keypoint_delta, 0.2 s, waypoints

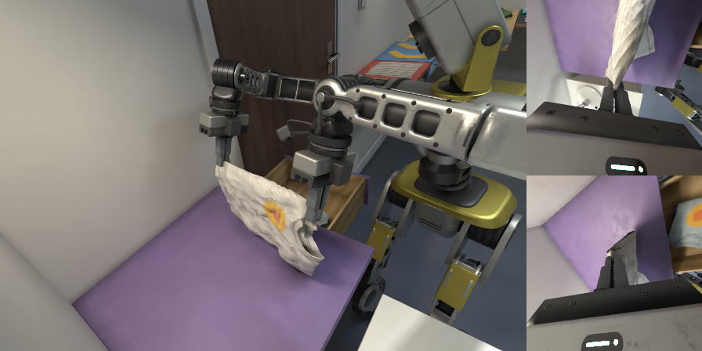R -159 372 608, -25 94 -22, 71 34 62, 3. L 39 371 382, -25 94 -22, 71 34 62, 4. Base. Camera 719, -9 58 81, 99 15 0

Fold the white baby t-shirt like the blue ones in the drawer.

R479515479505502505499498499 L480520480497498497503502503 B500500500
